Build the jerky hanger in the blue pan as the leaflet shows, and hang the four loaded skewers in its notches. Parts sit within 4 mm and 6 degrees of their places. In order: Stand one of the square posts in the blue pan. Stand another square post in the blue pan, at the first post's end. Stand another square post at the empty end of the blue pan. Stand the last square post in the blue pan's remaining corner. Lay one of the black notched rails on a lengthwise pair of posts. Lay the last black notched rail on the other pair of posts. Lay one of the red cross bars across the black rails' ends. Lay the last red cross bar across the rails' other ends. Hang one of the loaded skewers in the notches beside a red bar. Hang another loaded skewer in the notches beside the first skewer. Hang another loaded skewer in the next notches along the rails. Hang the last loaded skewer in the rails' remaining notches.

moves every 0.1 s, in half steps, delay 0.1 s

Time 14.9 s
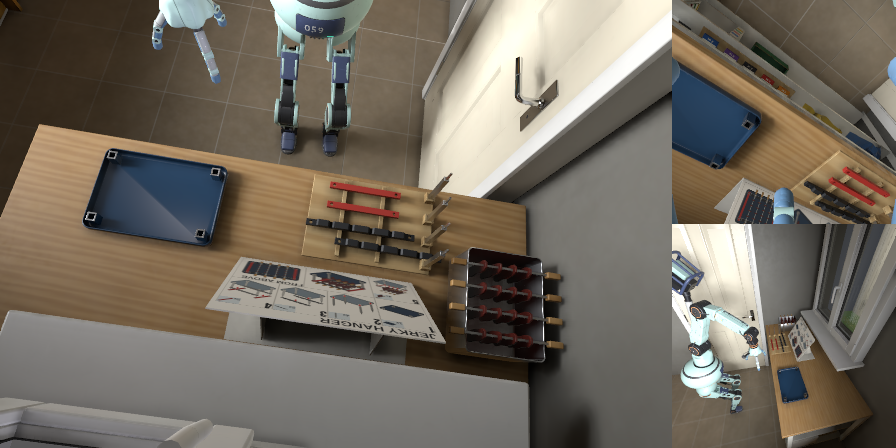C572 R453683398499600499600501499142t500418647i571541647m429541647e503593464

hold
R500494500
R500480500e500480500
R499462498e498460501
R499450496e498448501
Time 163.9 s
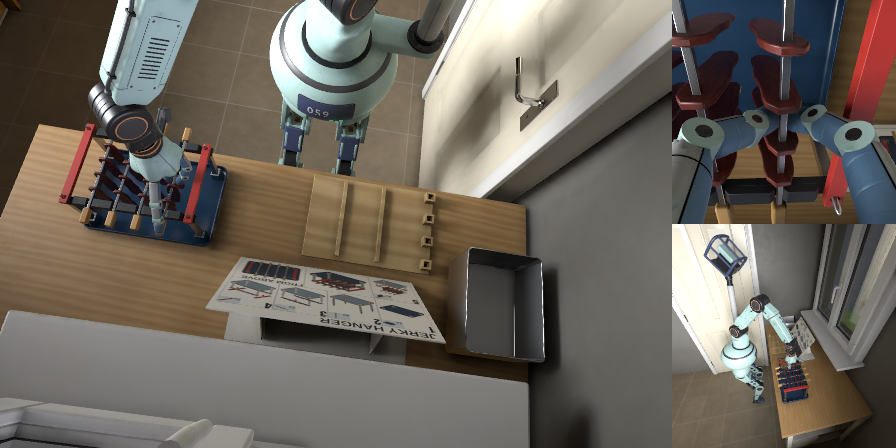C572 R440712334505600496581494442072t500488647i508504647m403556627e483587375

Rt500495500i504502500
Rt500498501i503502500
Rt500500501
hold
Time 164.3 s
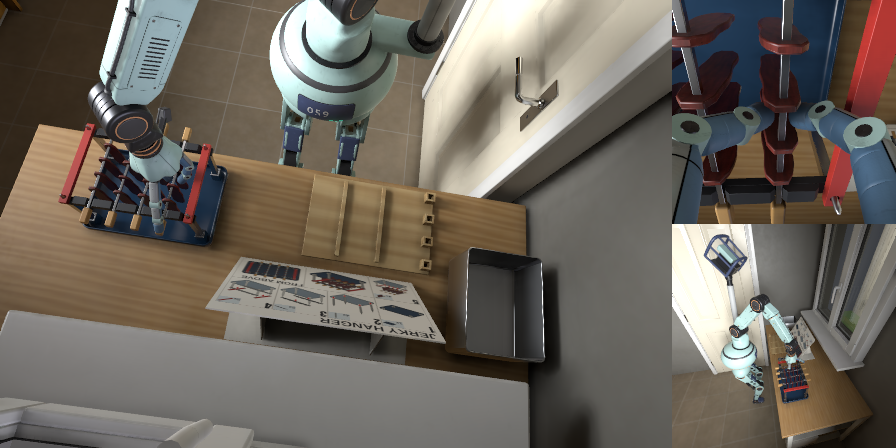C572 R440712334505600496581494442079t500483646i512506647m403556627e483587375

hold
hold
Ri500500499
hold
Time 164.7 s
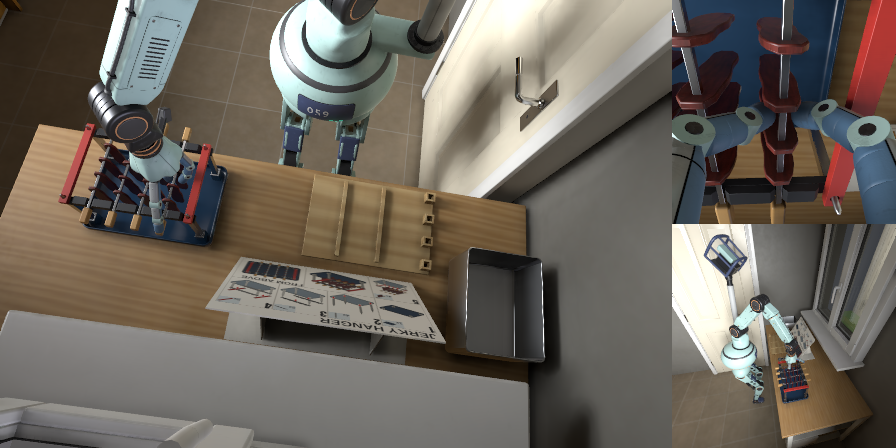C572 R440712334505600496581494442079t500484647i513507647m403556627e483587375

hold
hold
R500484500
R500464500
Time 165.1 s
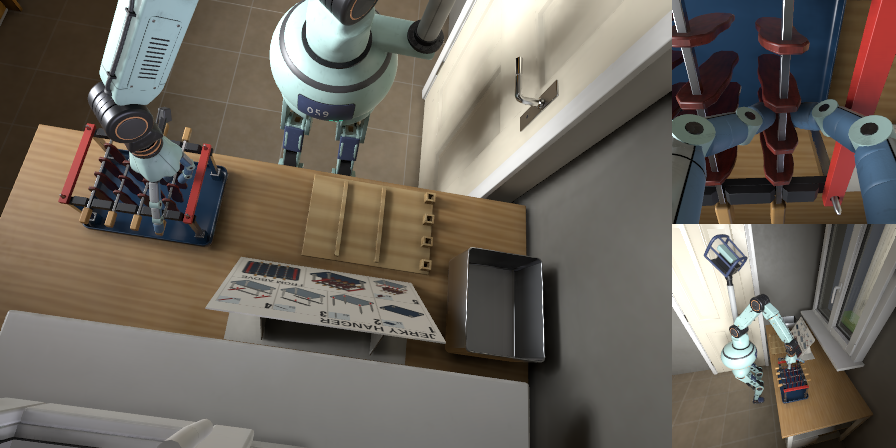C572 R440712334505600496581494442079t500484647i513507646m403556627e483587375

R498444501
R500434500
R500444500
R500460500
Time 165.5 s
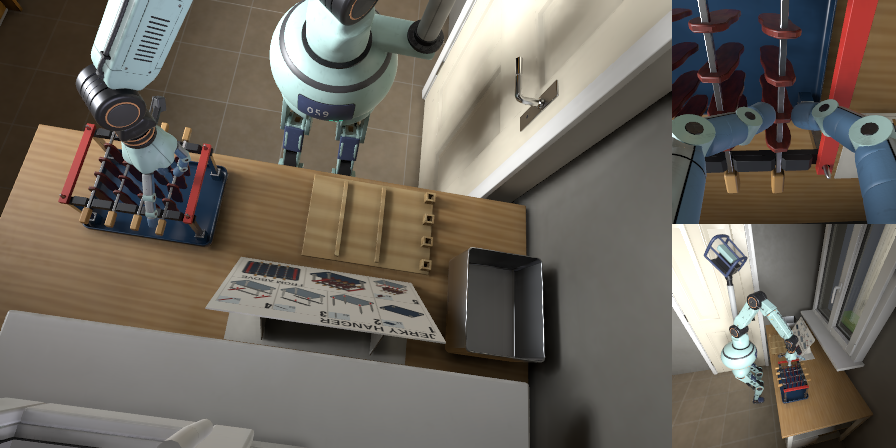C572 R440701334505600496581494442079t500484647i513507646m403556627e488582379

R500480500
hold
hold
hold
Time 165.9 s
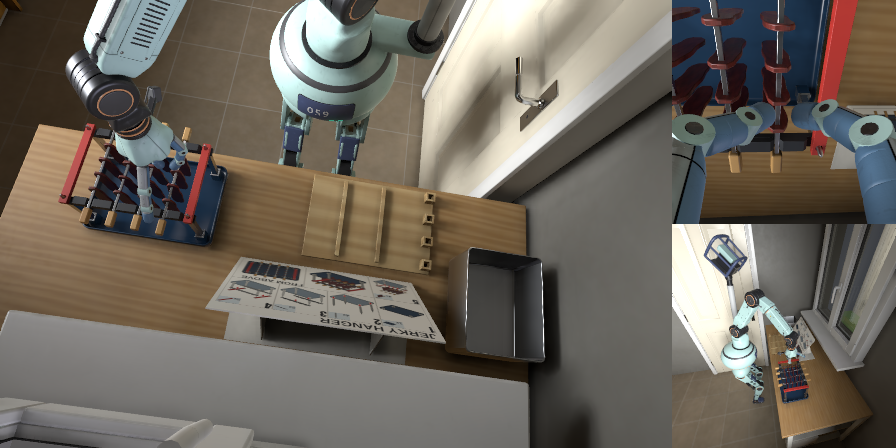C572 R440695335505600496581494442079t500484647i513507646m403556627e490580381

hold
hold
hold
R506486507t500487501i514509501m526485518
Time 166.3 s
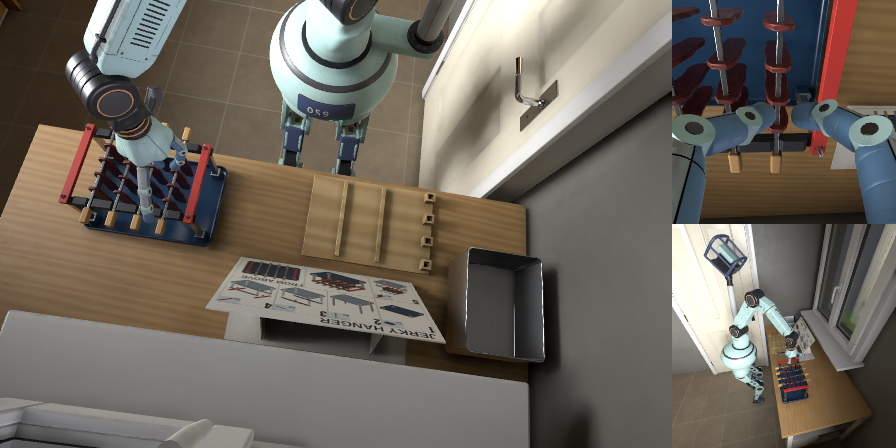C572 R440695335505600496581494442079t500484647i513507646m403556627e490580381

R517470516t500468500i529517500m554469519
R528450530t500469500i530518500m548473516
R537436538t500475499i522513500
R539432539i511506499
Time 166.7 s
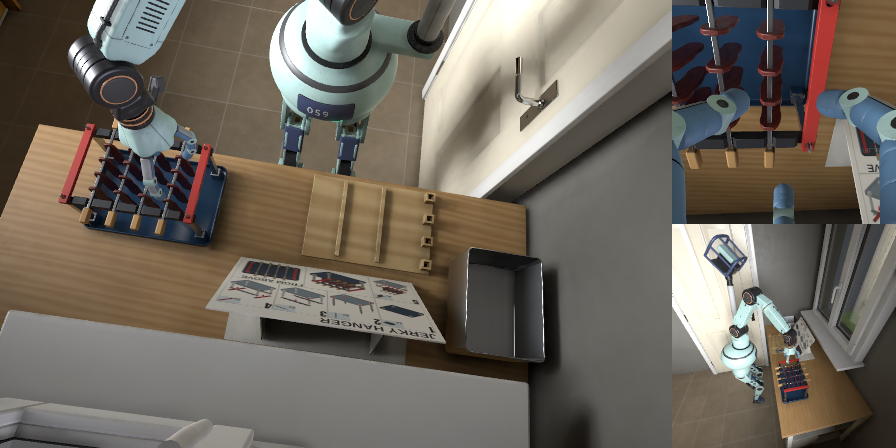C572 R444689338505600496581494442081t500459648i535520647m445532647e494576385

R536438536
R528452528m501499500
R519468518
R509484510
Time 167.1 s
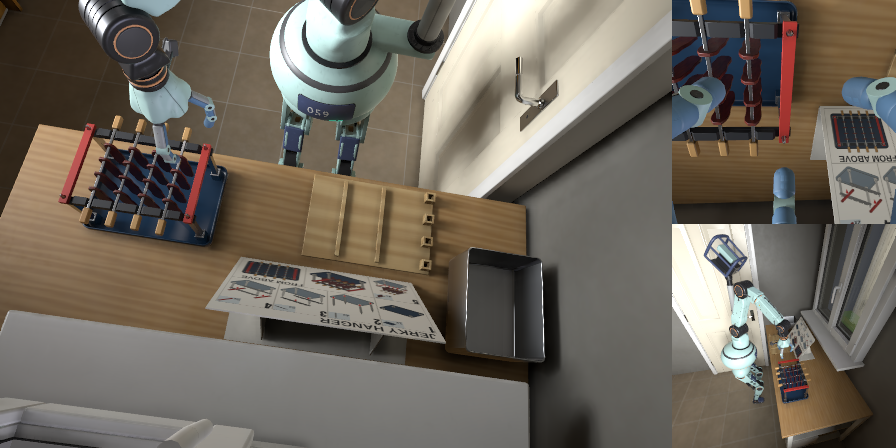C572 R451676346505600496581494442089t500447647i545526647m454527646e505569395

hold
hold
R499500498
hold
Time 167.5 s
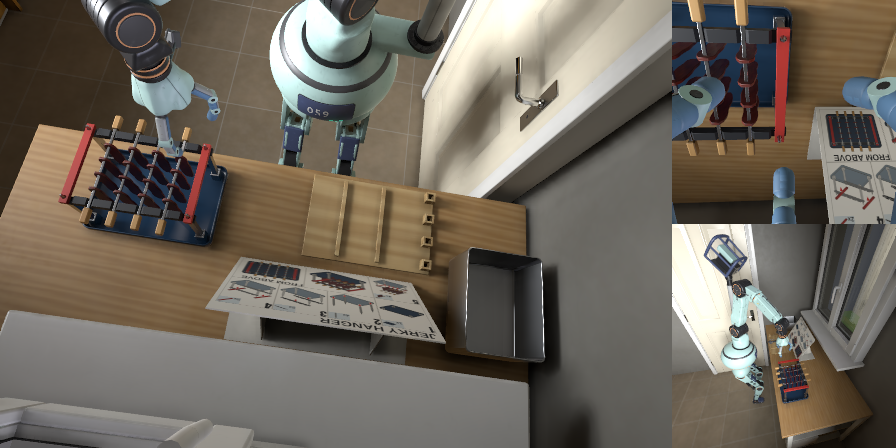C572 R453674347505600496581494442089t500447647i546526646m454527646e507568397

hold
hold
hold
hold
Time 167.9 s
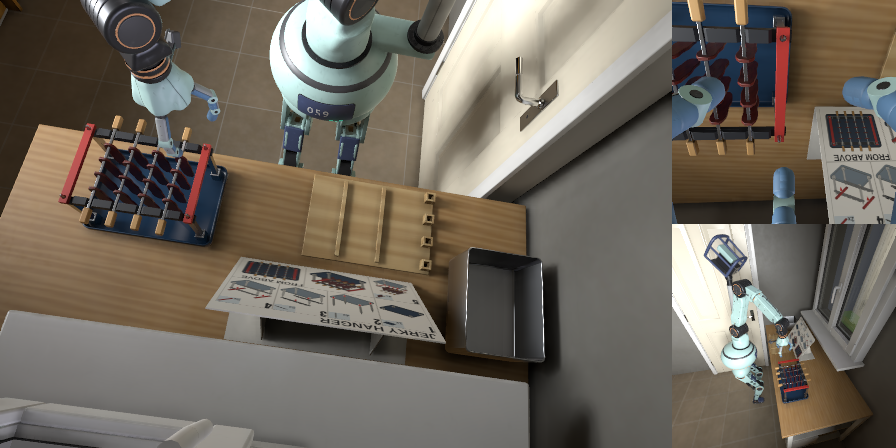C572 R453674347505600496581494442089t500447647i546526646m454527646e507568397

hold
hold
hold
hold
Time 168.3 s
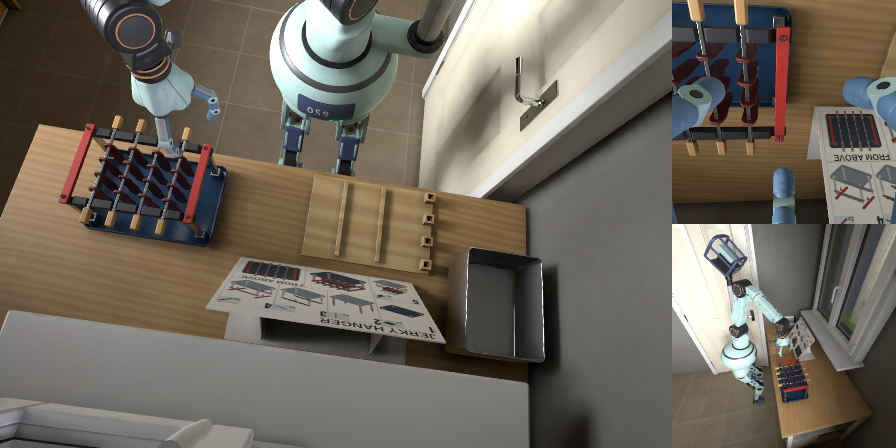C572 R453674347505600496581494442089t500447647i546526646m454527646e507568397

hold
hold
hold
hold
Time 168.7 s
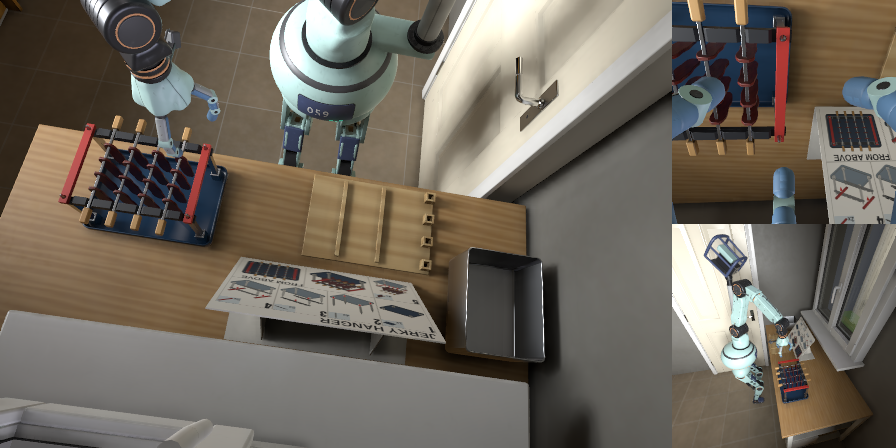C572 R453674347505600496581494442089t500447647i546526646m454527646e507568397

hold
hold
hold
hold
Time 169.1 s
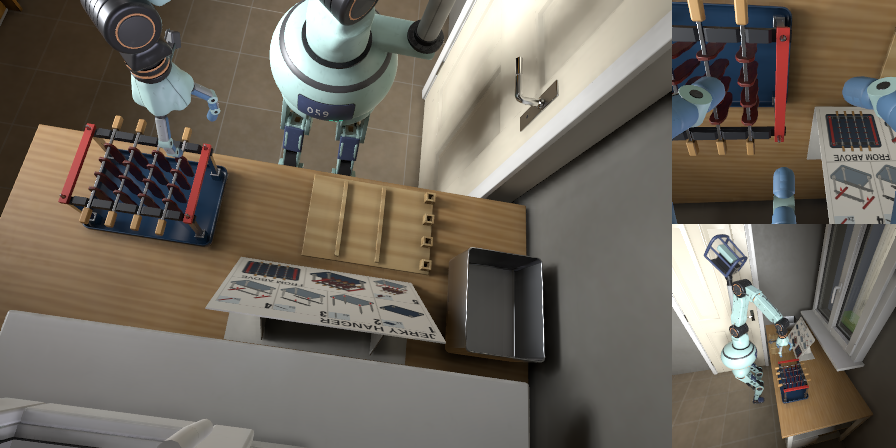C572 R453674347505600496581494442089t500447647i546526646m454527646e507568397

done
